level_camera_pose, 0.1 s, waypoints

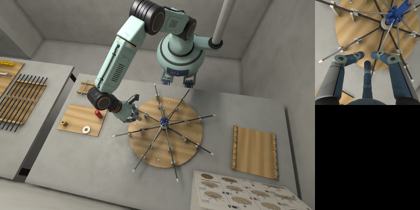R -147 793 361, 41 91 8, -1 10 -100, 19, tips 0 -18 146, 15 9 146, -15 9 146. Base. Camera 929, -5 88 47, 100 5 0
R463698340541591508499510400019t500500500i500500500m500500500 B500500500

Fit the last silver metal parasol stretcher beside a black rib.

R451701348535593508477517404020m501501499
